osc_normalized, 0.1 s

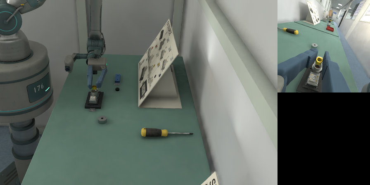R 390 71 908, 43 -84 -34, -89 -46 0, 19. Camera 1051 -894 1601, -35 77 -53, 90 43 3

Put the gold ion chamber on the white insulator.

[-0.002, 0.000, -0.004, 0.000, 0.000, 0.000, 0.70]
